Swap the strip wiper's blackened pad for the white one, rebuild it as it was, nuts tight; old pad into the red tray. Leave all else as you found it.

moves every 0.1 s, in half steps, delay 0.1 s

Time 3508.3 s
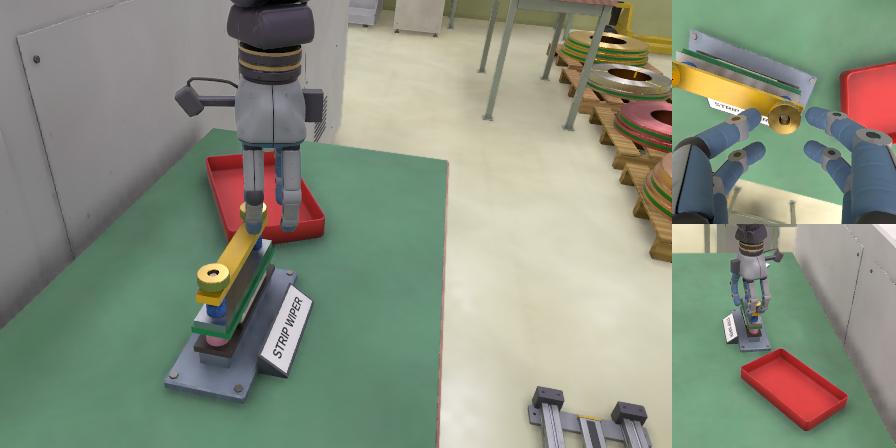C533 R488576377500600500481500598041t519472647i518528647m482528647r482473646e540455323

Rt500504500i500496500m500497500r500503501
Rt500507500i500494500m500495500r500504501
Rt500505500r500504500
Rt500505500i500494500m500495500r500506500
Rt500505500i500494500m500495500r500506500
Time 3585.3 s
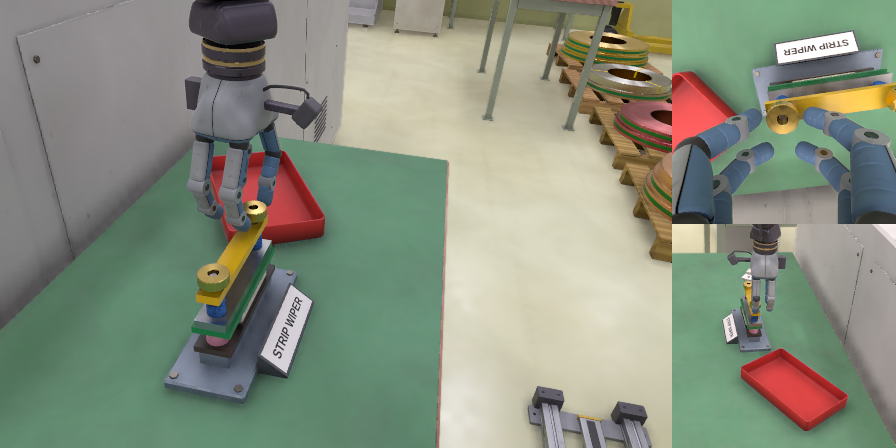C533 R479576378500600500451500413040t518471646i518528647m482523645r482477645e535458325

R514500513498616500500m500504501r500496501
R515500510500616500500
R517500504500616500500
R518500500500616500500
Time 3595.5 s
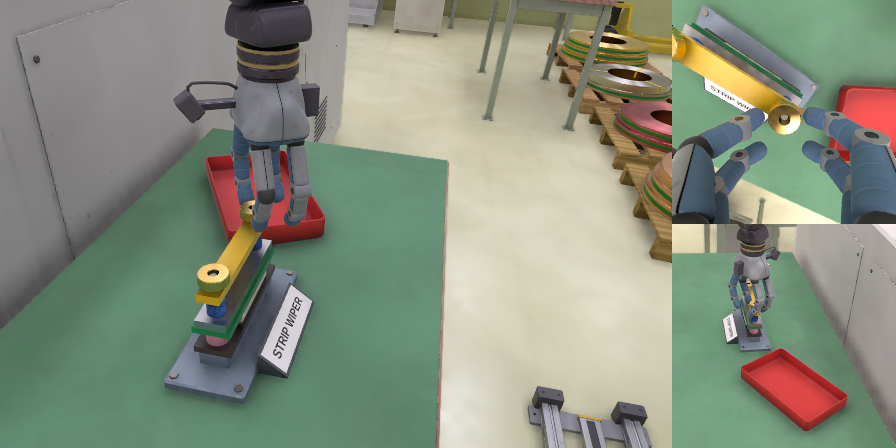C533 R487576378500600500459500591031t519476647i518523647m482523646r482476646e540456324

Rt500505500i500495500m500496500r500504500
Rt500504500i500500499m500498500r500504500
Rt500501499i500497499m500499500r500501500
Rt500505498i500491497m500494498r500506498
Rt500509497i500484495m500488496r500511496
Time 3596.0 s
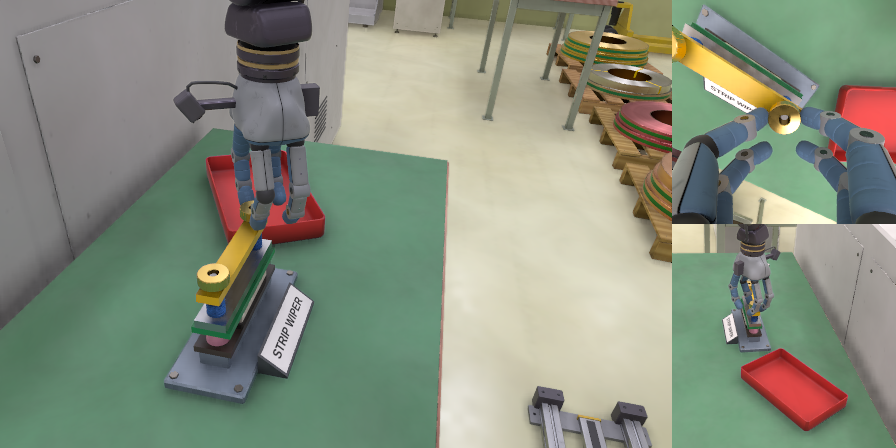C533 R487576378500600500459500591027t519479647i518522647m482519646r482480646e540456324

Rt500512496i500481494m500485495r500514495
R500500500500496500500m500489496
R498500502500486500500t500512496i500481494m500493498r500507498
R496500504500468500500m500497499r500503499
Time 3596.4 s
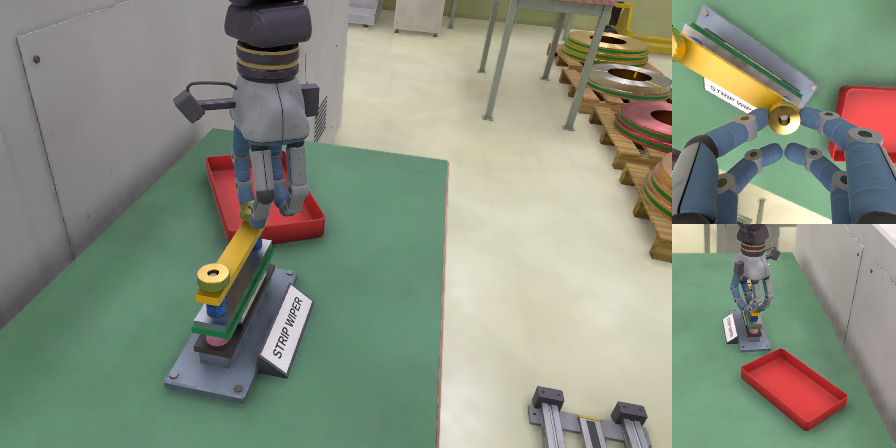C533 R487576378500600500457500590024t519480646i518521646m482506642r482492642e540456324

R495500507500448500500i500483494m500498499
R493500507500426502500t499511497i500485495m500499500r500500501
R489500509500406502500t499509497i500486496m500501501r500498501
R487500510500392500500t499508497i500487496m500503501r500497501
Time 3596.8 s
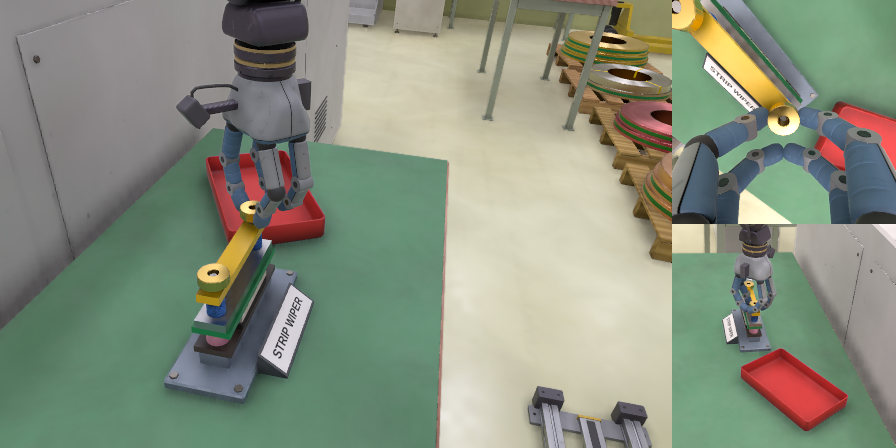C533 R486576379499600500425500566024t519481647i518520647m482506642r482492643e539457325

R485500508502386500500t499506498i500490497m500504501r500496501
R485498506502384500500t499505499i500493498m500506502r500494502
R484500502502384500500t499506498r500496501
R484500500502386500500t499507498i500491497m500501500r500499500
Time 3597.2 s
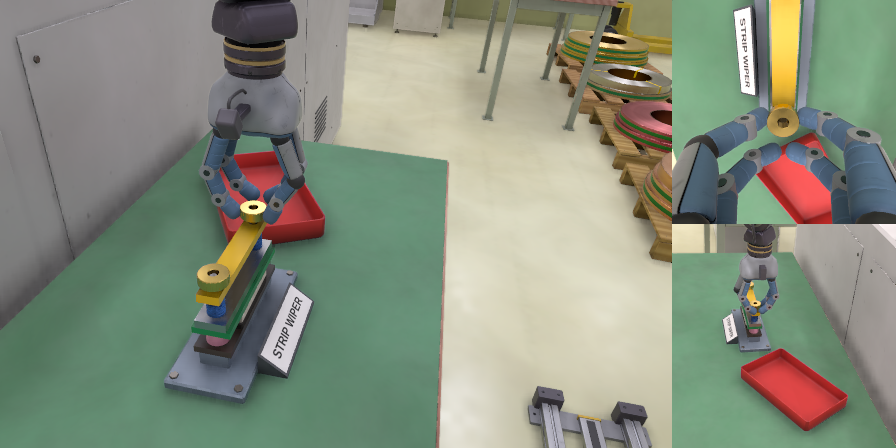C533 R483576380500600500400500493024t519479647i518520647m482511644r482487644e537458326

R483500494500386500500i500491498
R485500490500384500500i500490497
R486500487500384502500t499509497i500488496m500497499r500503499
R490498485502386502500t499506498i500492498m500501501r500499501
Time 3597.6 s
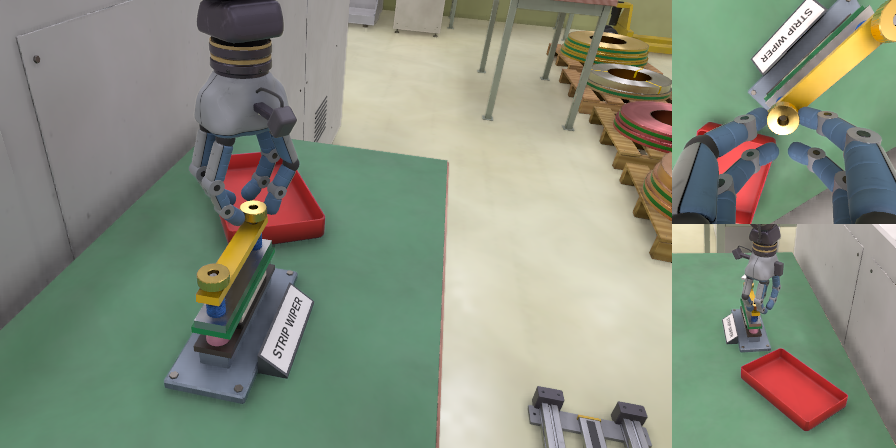C533 R480576379501600500435500424025t519479647i518520647m482511644r482487644e535458325

R490498485502386502500t499507498
R496500482502386500500t500506498i501494498m500503501r500497501
R502500482500386500500t500505498i501494498m500503501r500497501
R502500484500396500500t500506498r500498500
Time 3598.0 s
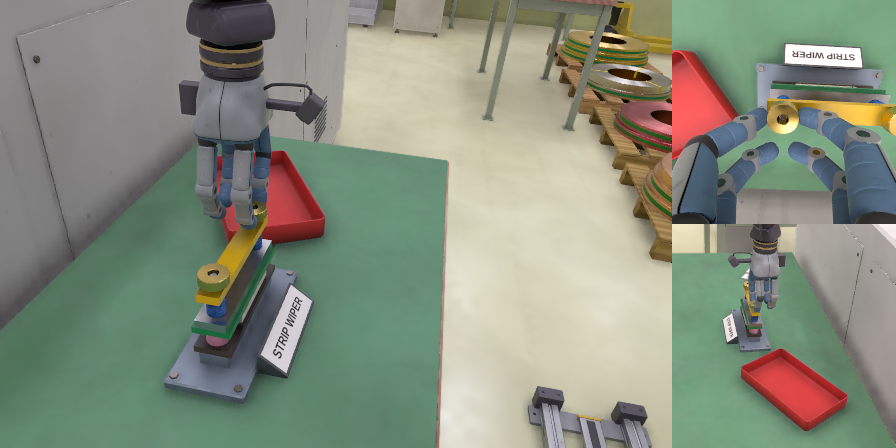C533 R479576375500600500509500400025t519479647i518520647m482512644r482486645e535457323

R503500488500416500500
R503500492500446500500t499507498i501493498m500499500r500501500
R504500496500474500500i501492498
Rr500502500
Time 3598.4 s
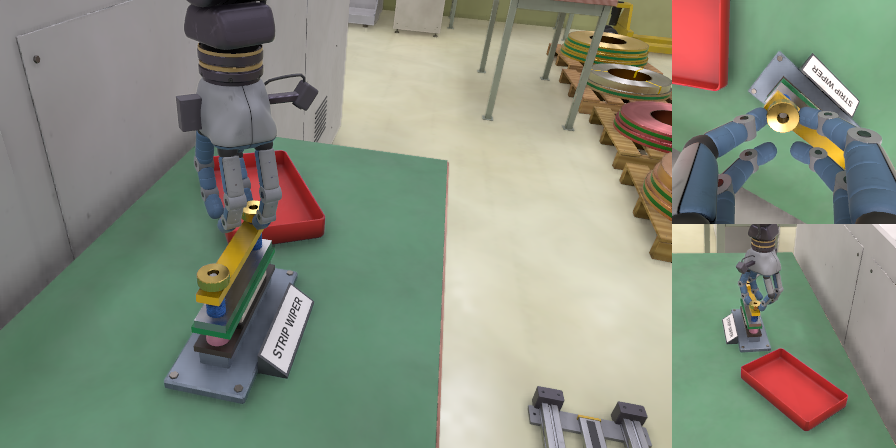C533 R479576373500600500557500418025t519479647i518520647m482513645r482485645e536457322

Rt500507498
Ri501492497m500499499r500501499
R500500500500504500500t500504499i500496499
R500500502500510500500t499500500i500500501m500501500r500499500
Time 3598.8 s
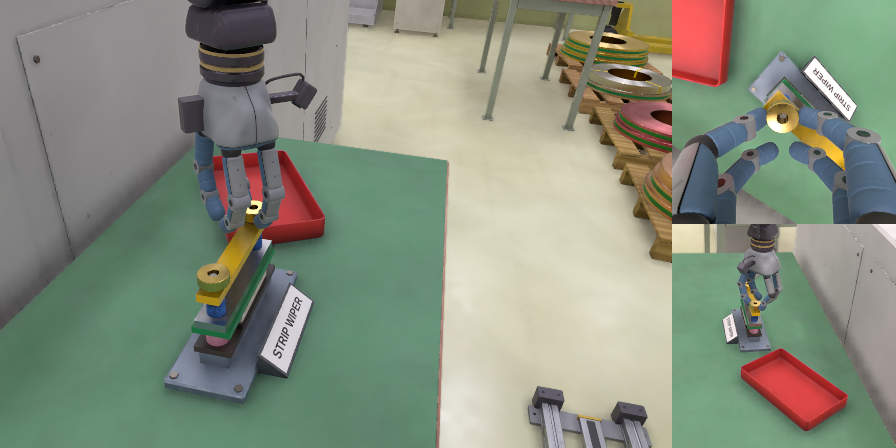C533 R480576373500600500557500418025t519479647i518520647m482512644r482487644e536457322

R498500502500520500500t500499500i500501500r500498501
R496500504500534500500i500501500m500502501
R497500508500558500500t500499500m500502501r500498501
R498500514500588500500i500501499m500502500r500498500
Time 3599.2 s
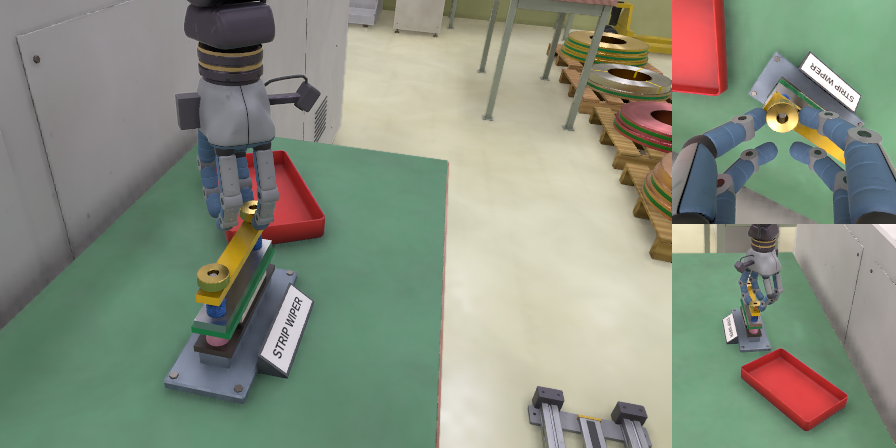C533 R479576374500600500542500409028t519477647i518522647m482513645r482485645e536457322

R498500516498608500500t500495499i500505499m500506500r500494500
R500500518498616500500t500493500i500507500m500512501r500489501
R504500518498616500500t500495499i500506500m500512501
R508502515500616500500t500499500m500509501r500492501
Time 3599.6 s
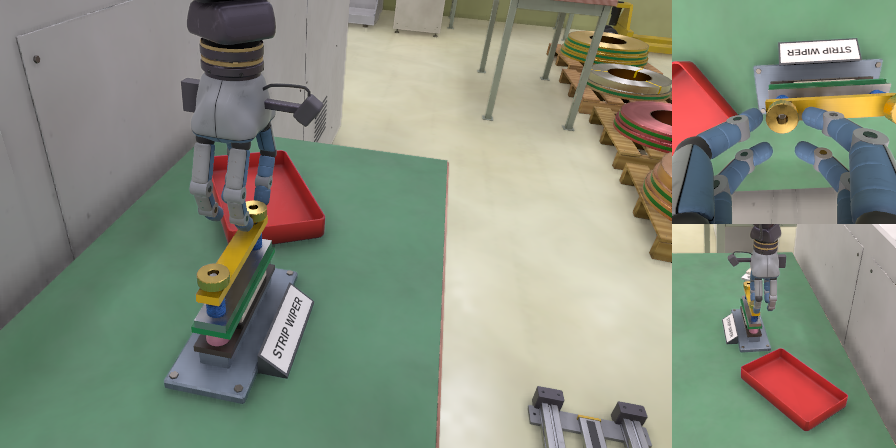C533 R479576377500600500469500405038t519472647i518526647m482521645r482478646e535458324

R512502513500616500500m500505501
R513500511500616500500
R517498508498616500500
R517500506498616500500
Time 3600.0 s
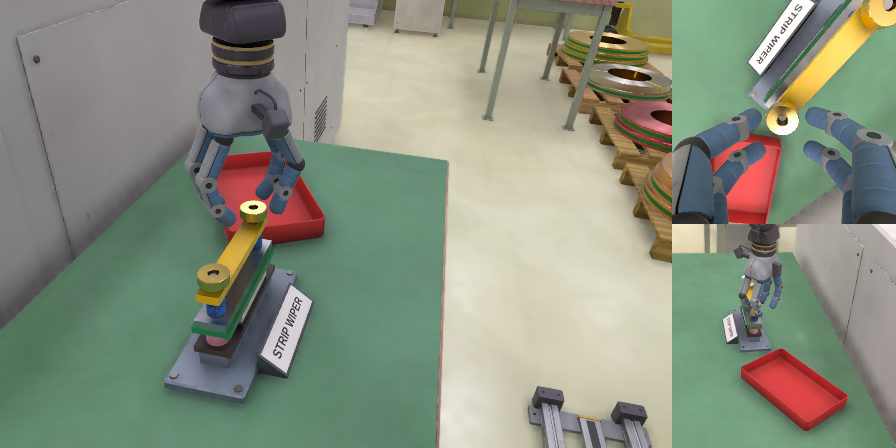C533 R482576380500600500406500466040t519472647i518528647m482527646r482473646e537458325

R518500502498616498500
R518502498498616498500
R517500494500616500500
R515500492500616500500
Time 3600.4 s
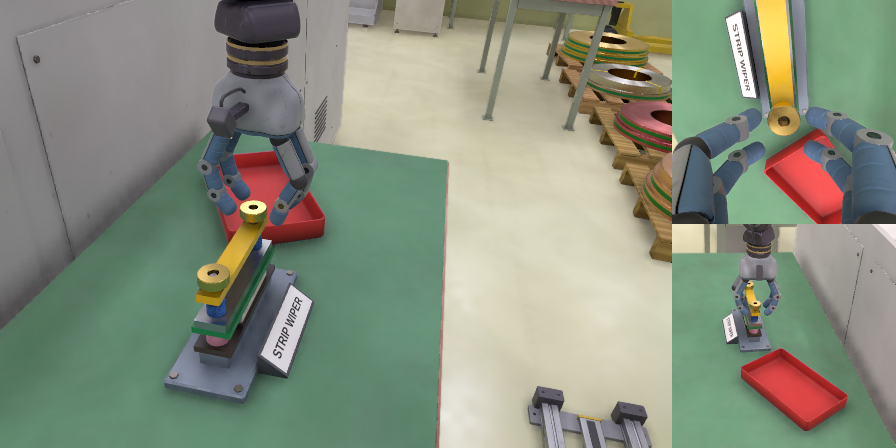C533 R485576380500600500407500536040t519472647i518528647m482527647r482473646e538457325

R513500488500616500500
R509500487498616500500
R506500483498616500500
R504500483498616500500
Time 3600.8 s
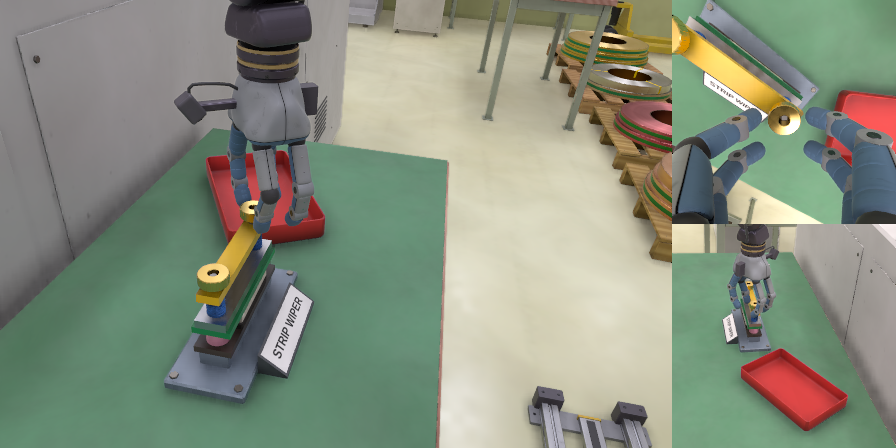C533 R487576377500600500472500596040t519472647i518528647m482527647r482473646e540456323

R500500482500616500500
R498500482500616498500
R494500485498616498500
R490500487498616500500
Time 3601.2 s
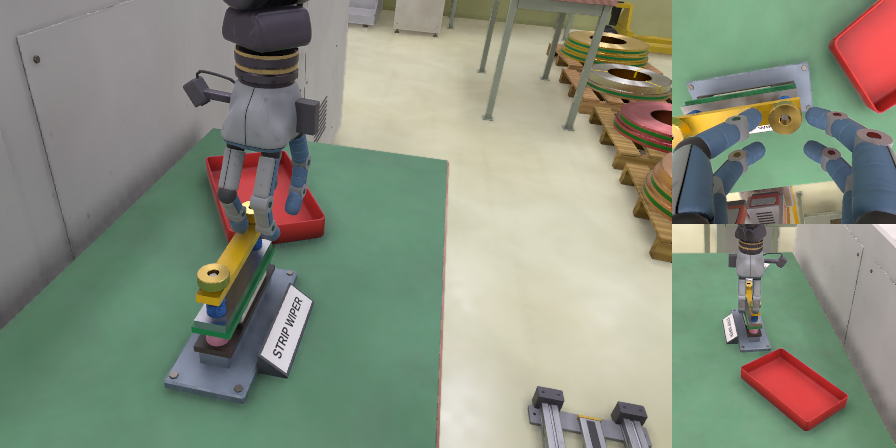C533 R487576374500600500541500591040t519472647i518528647m482527647r482473646e540455322

R486500487500616500500
R485500490500616500500
R483500494500616500500
R483500496498616500500
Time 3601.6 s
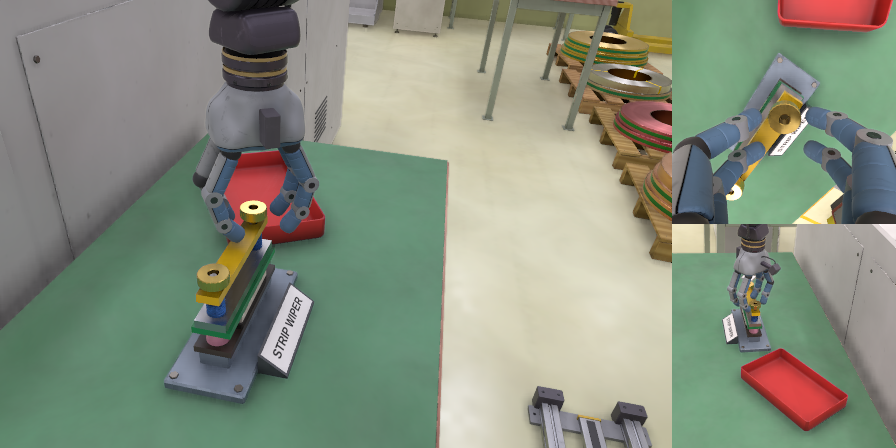C533 R485576372500600500594500533040t519472647i518528647m482527647r482473646e539455321

R482502500498616500500
R482500504498616500500
R486500504500590500500
R494500503500548500500
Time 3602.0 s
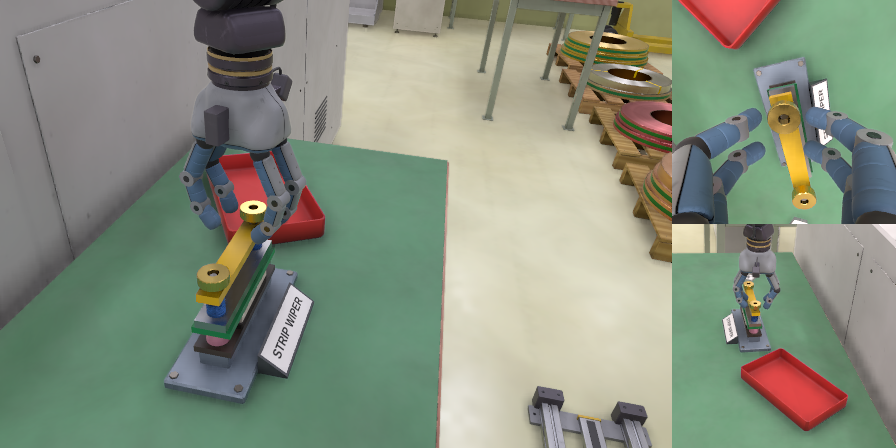C533 R481576372500600500587500450040t519472647i518528647m482527647r482473646e537456321

hold
hold
hold
Rt500504500i500497500m500497500r500503500
Rt500505500i500493500m500495500r500506500
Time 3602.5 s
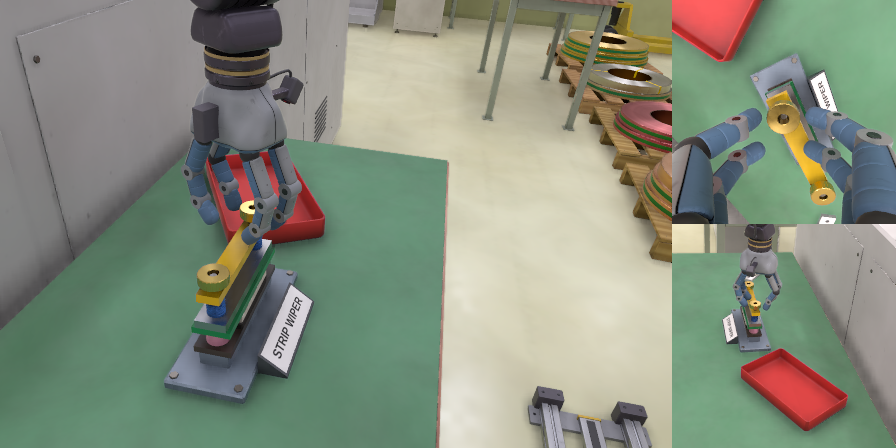C533 R481576372500600500583500445039t519473647i518528647m482527647r482473646e537456322

Rt500505500i500495500r500504500
Rt500505500i500495500m500495500r500504500
Rt500505500i500495500m500495500r500504500
Rm500495500
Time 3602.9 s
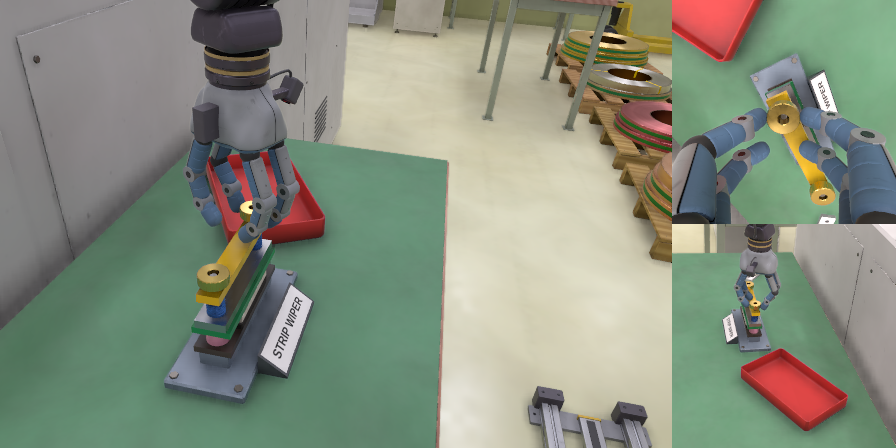C533 R481576372500600500583500445027t519478647i518522647m482521647r482478646e537456322

Rt500501500i500499500m500499500r500500501
Rt500505498i500493497m500494498r500505498
Rt500510496i500486495m500489496r500511496
Rt500513495i500483493m500485494r500515494
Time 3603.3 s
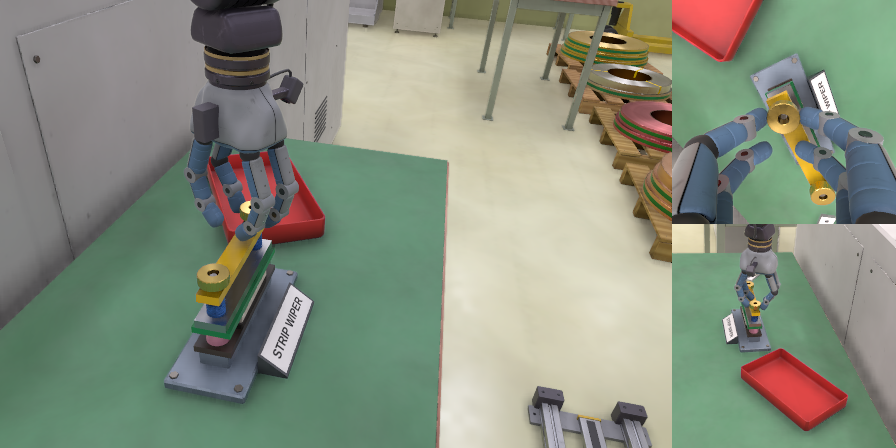C533 R481576372500600500583500445026t519479647i518521647m482517646r482481646e537456322

R500500500500496500500i500484494m500489496r500511496
R502500498500486500500t500513496i500483494r500507498
R504498498500468500500
R508498497500450500500
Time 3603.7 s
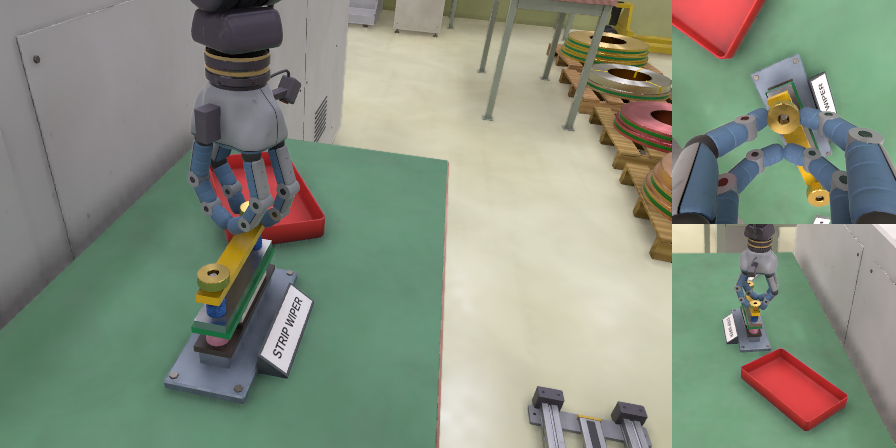C533 R481576372500600500589500454024t519480647i518520646m482506642r482493642e537456321

R512500497502426500500t499512496r500501500
R516500496502402500500t499510497i500486496m500500501r500499501
R516500500502388500500t499509497i500488497m500502501r500497501
R517500504500382500500t499508497i500489497m500504501r500496501
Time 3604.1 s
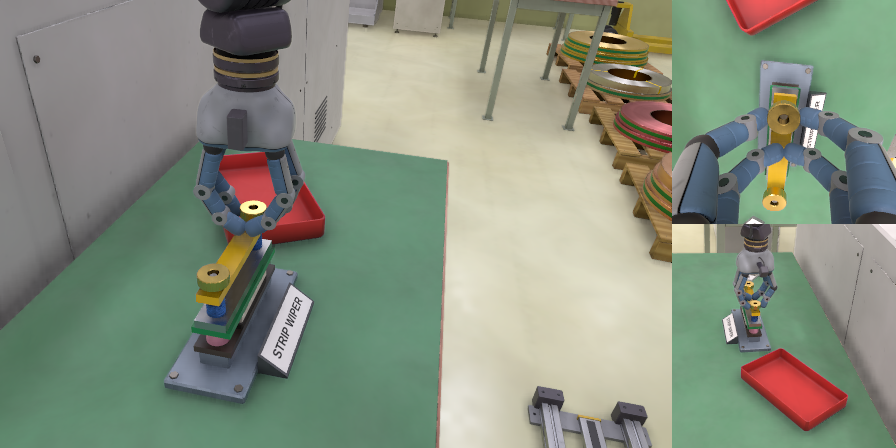C533 R484576371500600500599500514024t519480647i518521646m482507643r482492643e539455321

R517498508500382500500t499506498i500491498m500505502r500495502
R515498510500382500500t499505498i500492498m500506502r500495502
R512500513502380500500m500503501
R508500515502380500500t500506498i500491497r500499500
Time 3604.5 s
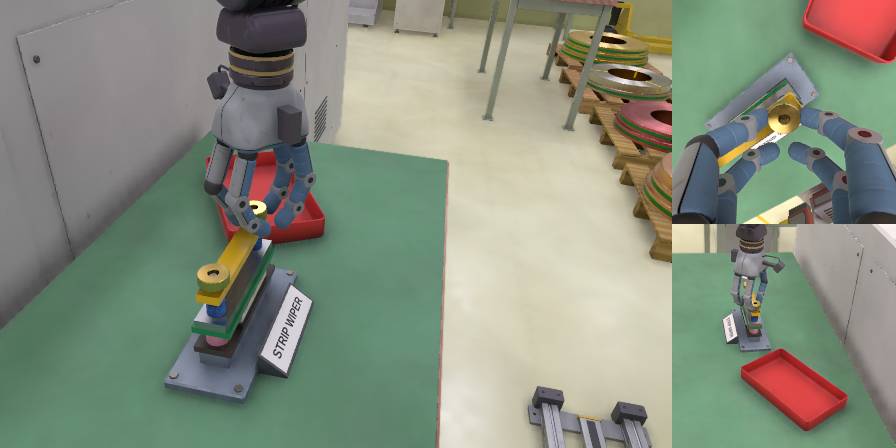C533 R487576373500600500565500576025t518480647i518521647m482512644r482487645e540455321

R506500517500382500500t500508497i500488496m500497499r500502499
R502500518500382500500t500509497i500485495m500494498r500506498
R500500518500380500500t500511496i500484494m500493497r500507497
R498500516502380500500m500495498
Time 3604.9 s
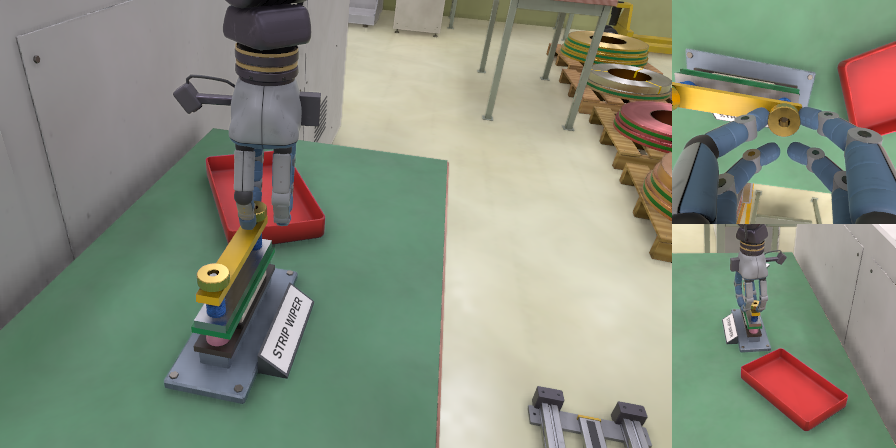C533 R488576377500600500477500597024t519480646i518521647m482508643r482491643e540456323

R492500515500382502500t499509497i500487496m500501500r500500499
R489500513500382500500m500501501r500499501
R487500512500380500500t499508497i500488496m500502501r500498501
R483500506502380500500r500498501
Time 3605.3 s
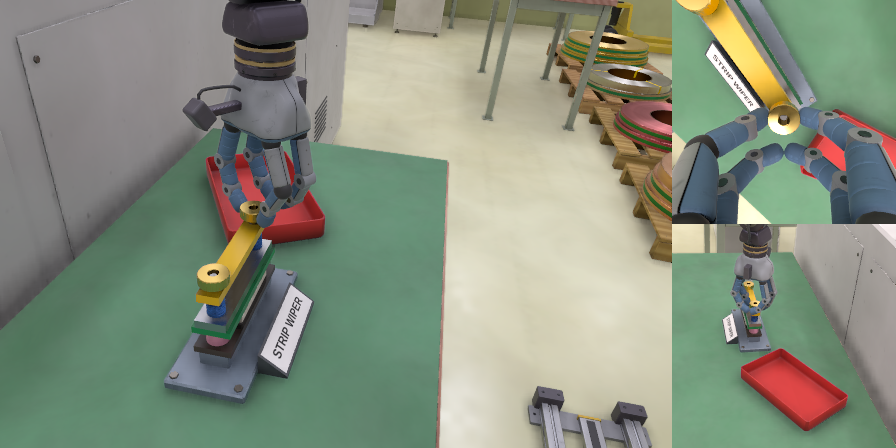C533 R485576379500600500413500550024t519480646i518520647m482508643r482491643e538457325

R485498506502380502500i501489496m500501500
R482500502502382502500t499507498i501490497m500503501r500497501
R482500500502382502500t499508497i501489496m500501500r500499500
R482500498502380500500t499510497i501487496m500498499r500502499
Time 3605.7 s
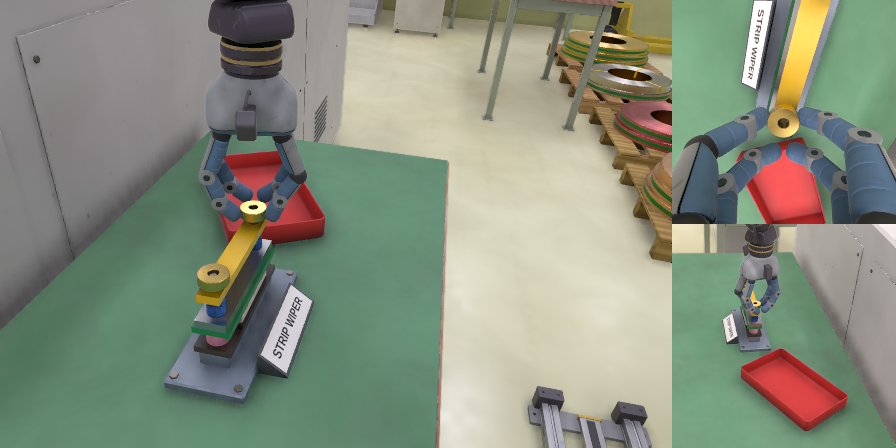C533 R482576380500600500405500470024t519480647i518520646m482510643r482489644e537458326

R485498492502380500500t499508498i501490497m500501500r500500501
R485498490502382500500t499510497i501488496m500498499r500502499
R490500483500382500500t499511496i501486495m500498499r500502499
R490500483500380500500t499511496i501486495m500497499
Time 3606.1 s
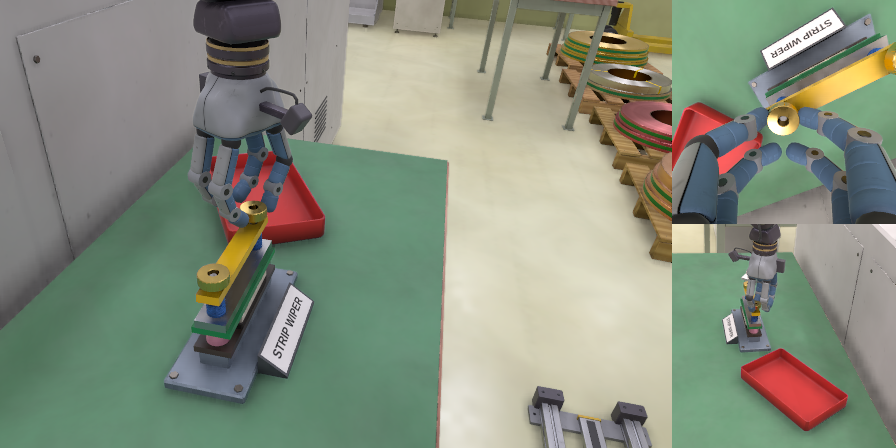C533 R480576378500600500458500409024t519480647i518520646m482508642r482490643e535458325

R496500482500380500500t499510497i501487496m500499500r500501500
R500500482502382500500i501488496r500499501
R500500482500394502500i501488497m500501501
R504500485500414500500t499509497i501489497m500502501r500498501
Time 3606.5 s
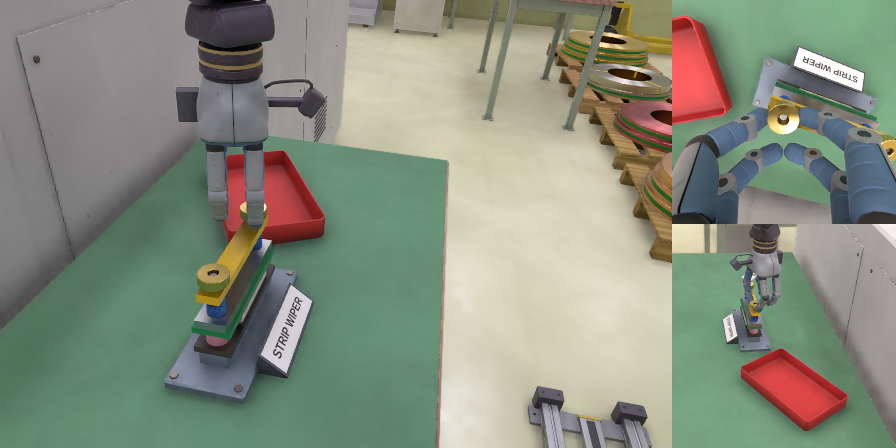C533 R479576374500600500536500407025t519479647i518520646m482508643r482491643e536457323

R505500491500444500500t499508497i501491497m500503501r500497501
R502500496500474500500t500507497i501492497m500504501r500496501
Rt500506498i501494498m500505502r500496501
R500500500t500507498i501493498m500503501r500498501
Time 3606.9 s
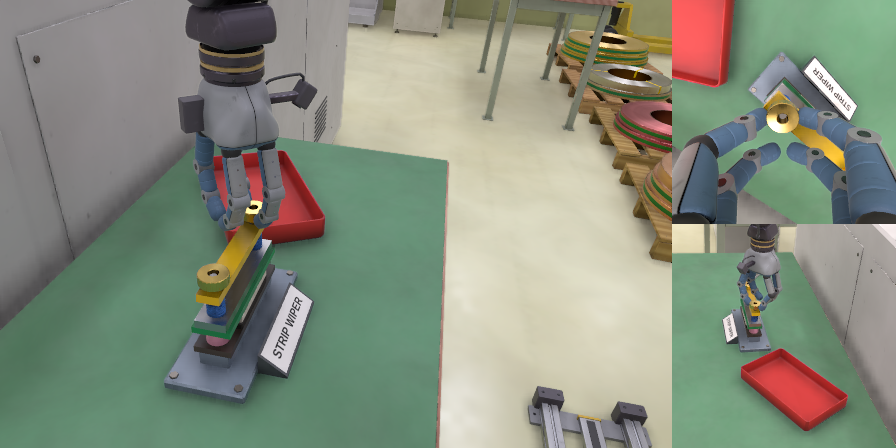C533 R480576373500600500558500418025t519479647i518520646m482512644r482487644e536457322

Rt499511497i501488496m500497499r500503499
R500500500500504500500t500505498i501494498m500497499r500502499
R500500500500508500500t500500499i500500501m500499500r500501500
R498500502500520500500t500499500i500501500m500502500r500498500
R496500504500534500500t500499500i500501500r500497501
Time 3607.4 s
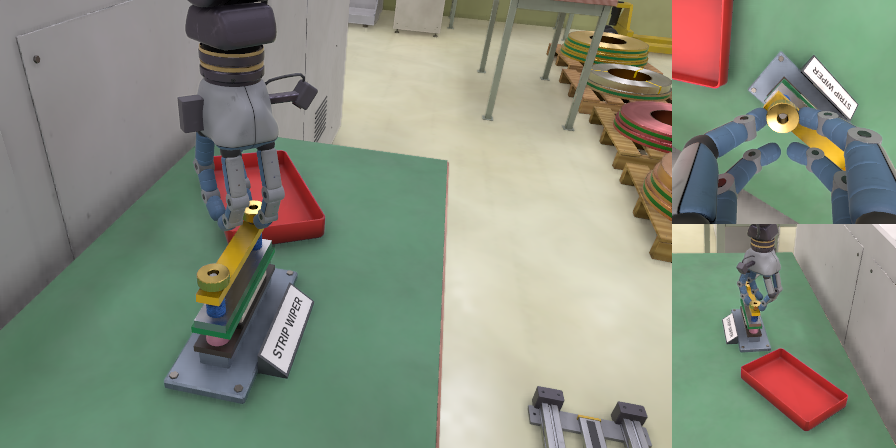C533 R480576373500600500555500416026t519478647i518520647m482510644r482488644e536457322

R497500508500560500500i500501499m500503500r500497500
R498500514500588500500t500499500i500501500
R500500518498610500500t500495500i500505500m500506501r500494501
R500500518498618500500t500493500i500507500m500512502r500489502
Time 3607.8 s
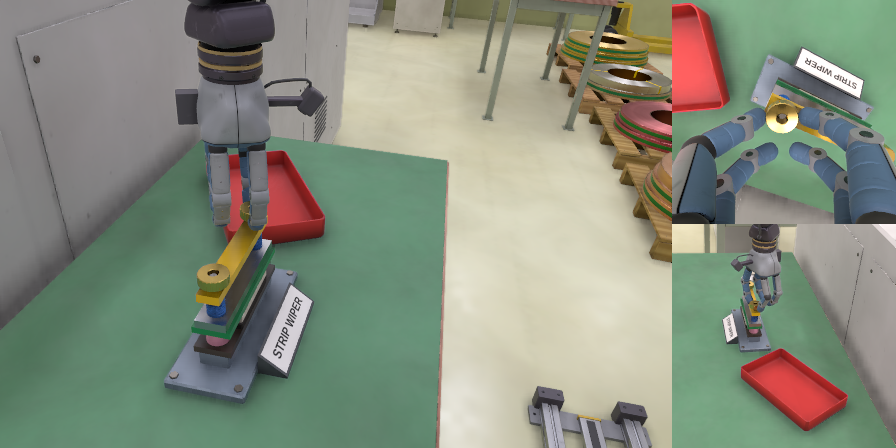C533 R479576375500600500509500400029t519477647i518522646m482513644r482485644e535458324

R504500516500618500500t500496500i500506500m500513502r500489502
R508500515500618498500i500503500m500510502r500491502
R512500515498618500500m500506501r500495501
R514502513498618500500
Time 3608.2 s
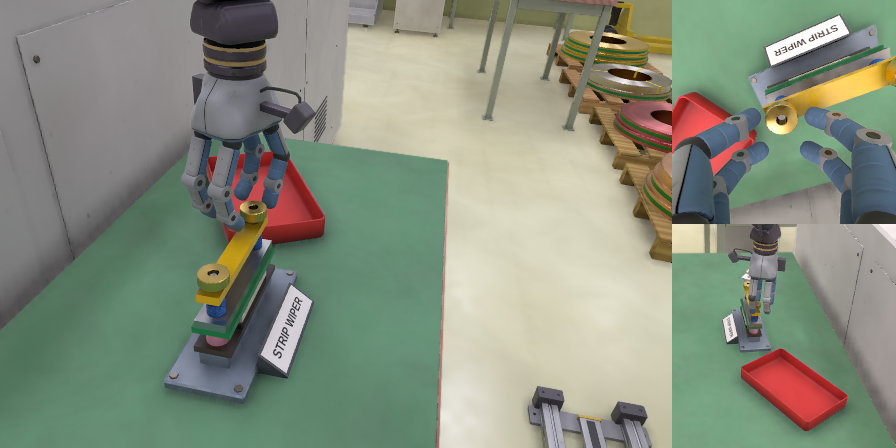C533 R480576379500600500433500426040t519472647i518528647m482526646r482474646e536458325

R517500508500618500500
R517500504500618500500r500499500
R518500500500618500500
R518502498498618500500
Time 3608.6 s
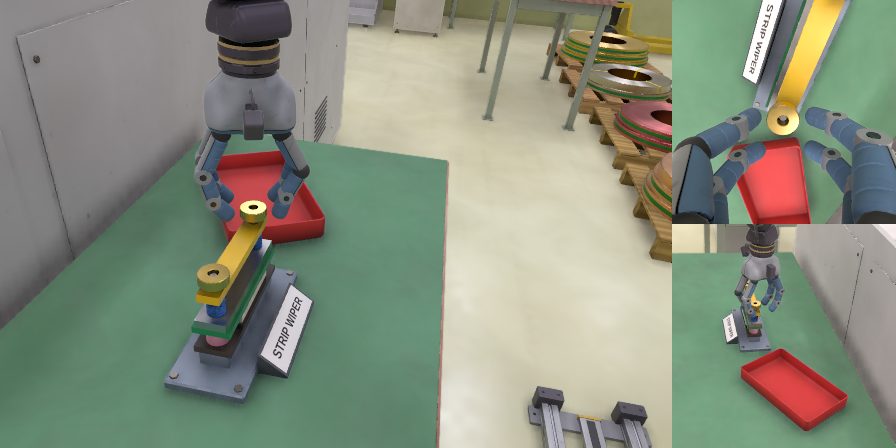C533 R483576380500600500400500499040t519472647i518528647m482527646r482473647e537458325

R517500494498618500500
R515500490498618500500
R513500486498618500500
R511500487500618500500
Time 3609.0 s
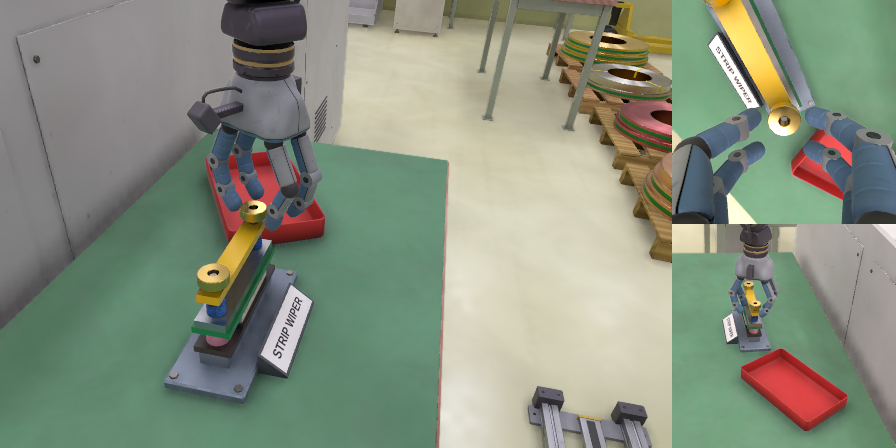C533 R486576379500600500432500573040t519472647i518528647m482527646r482472647e539456324

R507500487500594498500
R501500494500550498500
R500500498
hold
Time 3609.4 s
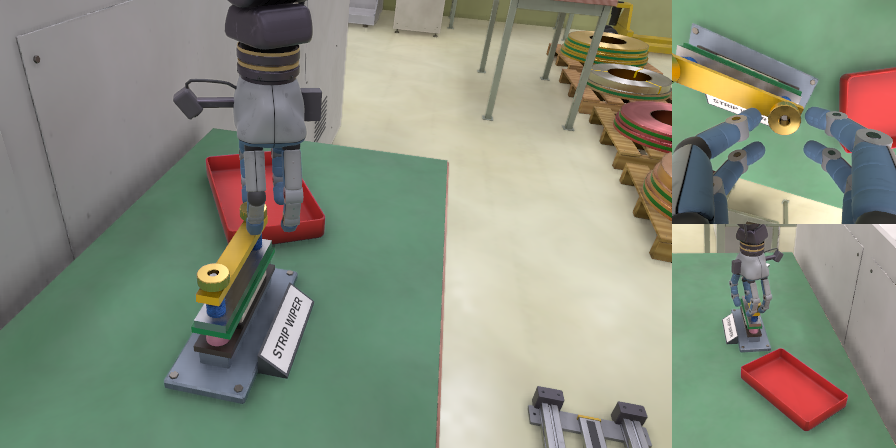C533 R488576377500600500478500598040t519472647i518528647m482527646r482472647e540455323

hold
Rt500505499i500497500m500497500r500504500
Rt500506499i500495500m500496500r500505500
Rt500506500m500496500r500505500
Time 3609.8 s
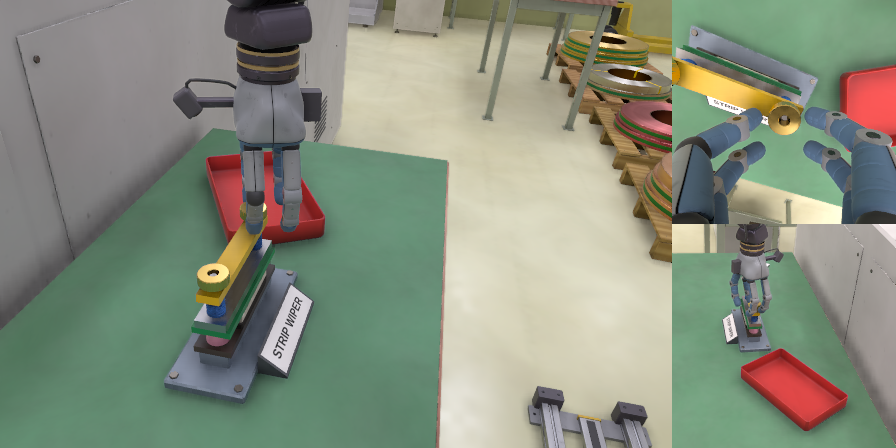C533 R488576377500600500478500598034t519475646i518526647m482526646r482475647e540455323

Rt500504500i500495500m500496500r500505500
Rt500504500i500495500m500496500r500505500
Rt500504500i500495500m500496500
Rt499500500i500501500m500496500r500503500
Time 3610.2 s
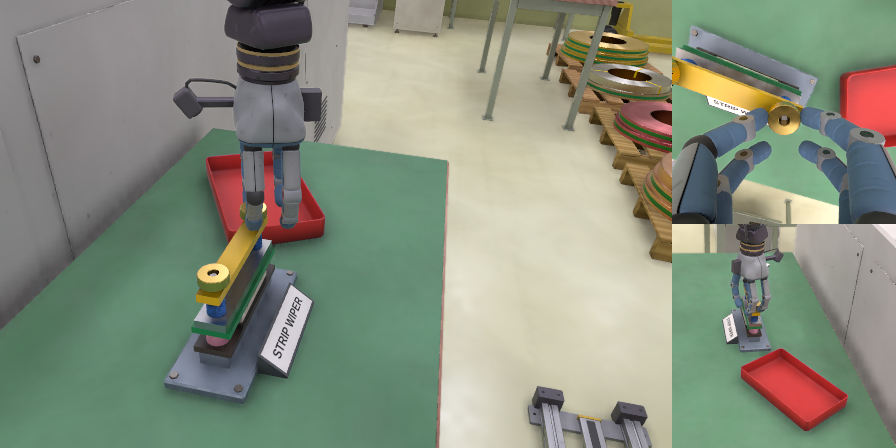C533 R488576377500600500478500598027t519479647i518522647m482521646r482480647e540455323

Rt500504499i500493498m500495499r500505498
Rt500508497i500487496m500490497r500511496
Rt500512496i500482494m500486495r500515494
R500500500500494500500
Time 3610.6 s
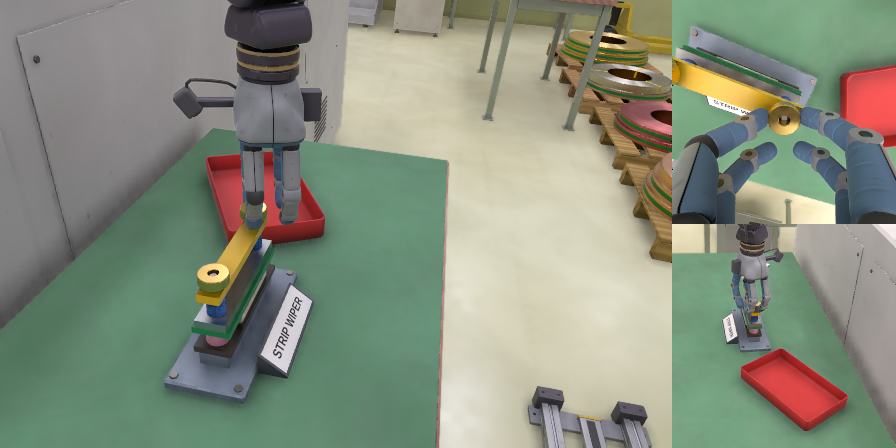C533 R488576377500600500478500598024t519480646i518521647m482512644r482490643e540455323

R500500502500486500500t500513496i500481493m500492497r500508497
R498500504500468500500t500511496i500483494m500497499r500503500
R497500508500448500500t500510497i500485495m500500501r500500501
R495500511500428500500t499508497i500487496m500502501r500498501
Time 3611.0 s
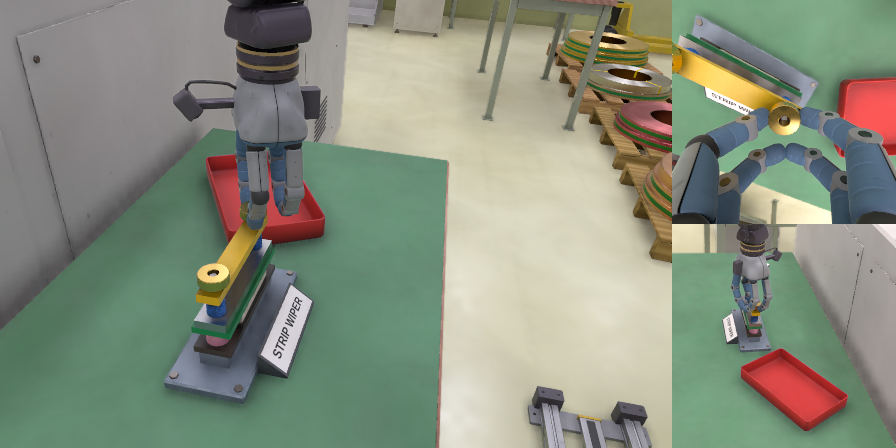C533 R487576377500600500458500591024t519481646i518521647m482508643r482494642e539456324

R493500511500410500500t499507498i500489497m500504501r500496501
R491500511500398502500t499506498i500492498m500505501r500495502
R487500510500392502500t499505499i500493498m500506502r500494502
R485498510502392500500
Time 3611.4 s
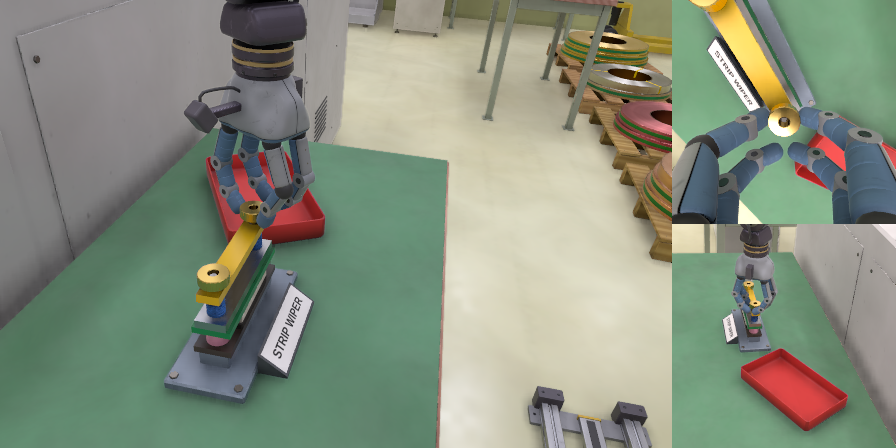C533 R485576379500600500411500545025t519480647i518521647m482513644r482489644e538457325

R483500506502392500500t499506498i500491497m500501500r500499500
R484500500502392500500t500506498i500492498
R484500500502392502500i500493498
R483500496500392500500t500509497i500491497m500498499r500503499
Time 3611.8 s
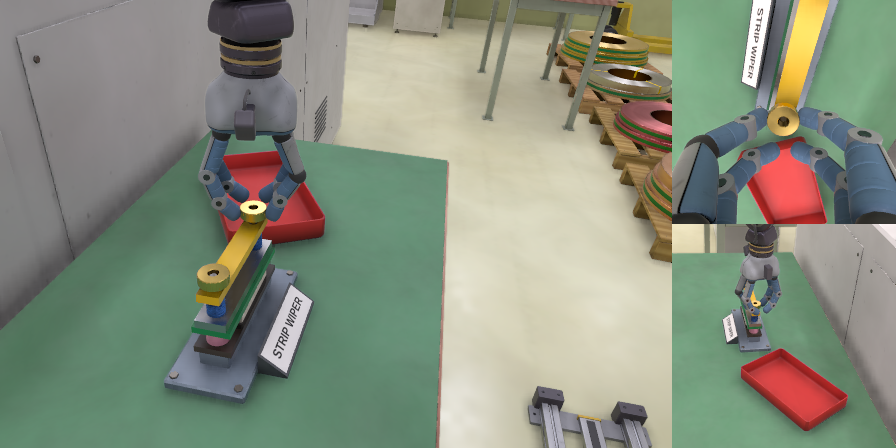C533 R482576380500600500404500472025t519480647i518521647m482514644r482488644e537458326

R485500492500392500500i500489497m500497499r500504499
R485500490502392500500m500496499
R488498487502394502500t499508497i500491497m500499500r500501500
R492498485500394500500
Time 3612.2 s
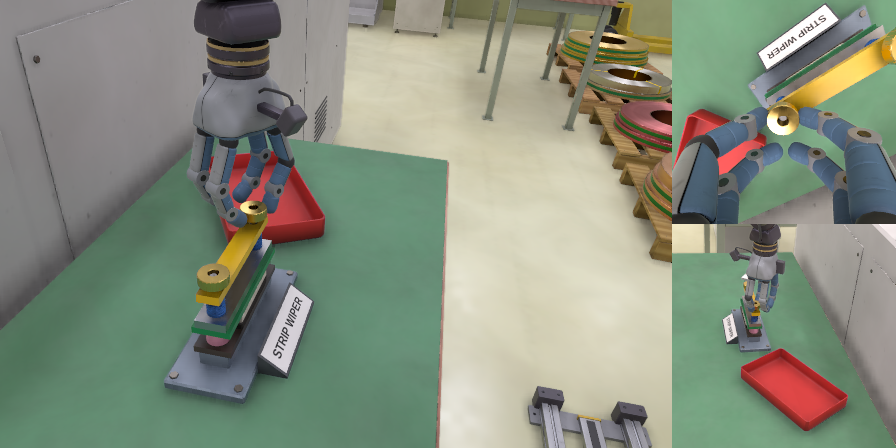C533 R480576378500600500449500414024t520479647i518520647m482511643r482491643e535458325

R492498485500392502500i500492498r500499501
R496500482500392500500i500492498m500502501r500498501
R500500484502392502500
R502500484502402500500r500499500
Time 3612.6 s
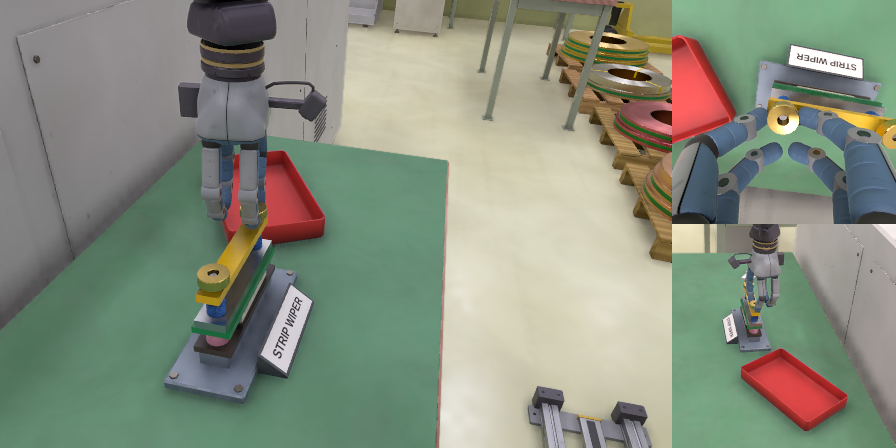C533 R479576375500600500512500401025t519479647i518520647m482512644r482490644e535458324

R505500487500420500500
R501500492500448500500
R502500496500474500500
Ri501490497m500499500r500501500
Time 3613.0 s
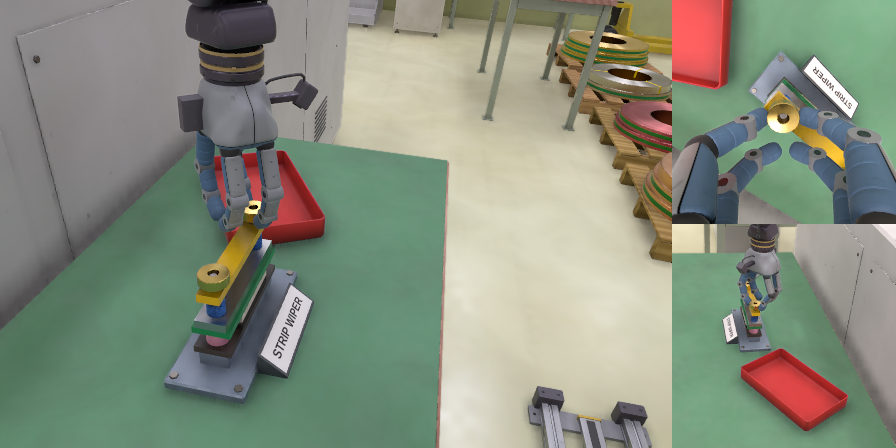C533 R480576373500600500558500418025t519480647i518520647m482513644r482490644e536457322

Rr500501499
Rm500498499
R500500500500504500500t500504499i500495499m500500499
R500500500500510500500t500501500i500500501m500501500r500499501
R498500502500520500500t500499500i500501500m500502501r500498501
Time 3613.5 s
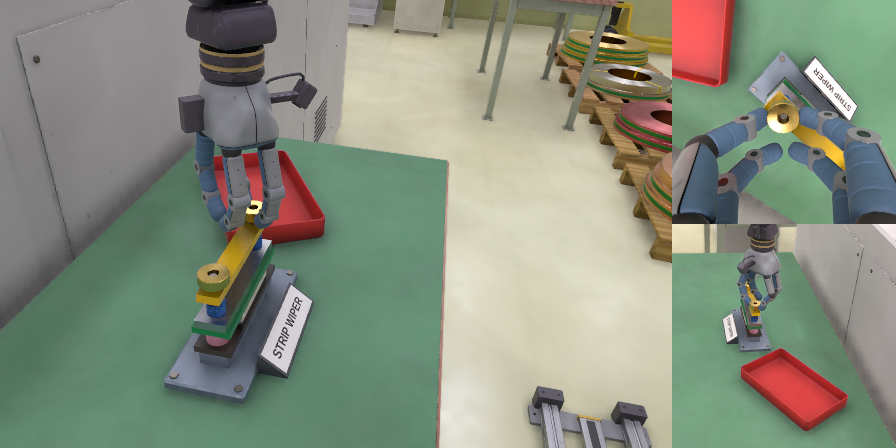C533 R480576373500600500557500418025t519479647i518520647m482511644r482491643e536457322

R496500504500534500500m500502501
R497500508498560500500t500499499i500501499m500502500r500498500
R497500512498588500500i500501499m500503500r500498500
R500500516500606500500t500496500i500505500m500506501r500494501
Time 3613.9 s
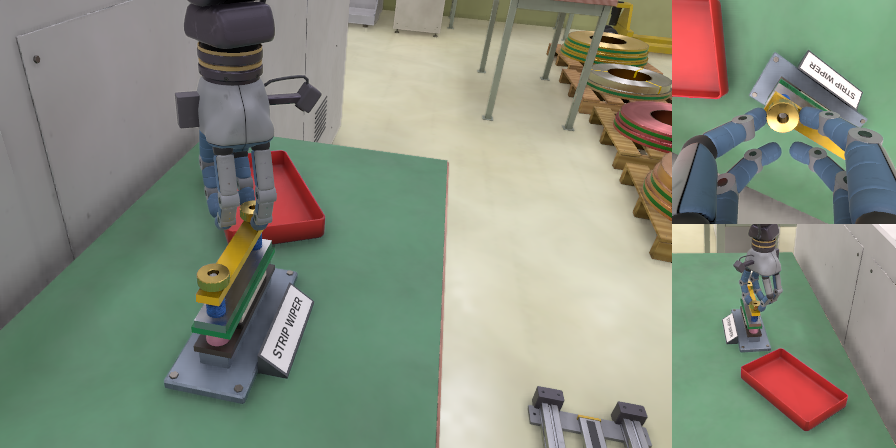C533 R479576375500600500528500404029t519477647i518522647m482513644r482489644e536457323

R500500516500612500500t500493500i500507500m500512502r500486502
R504500518498614500500m500511502r500486502
R508502517498616500500t500497500i500503500m500509501r500489501
R512502515498616498500t500501500r500494501
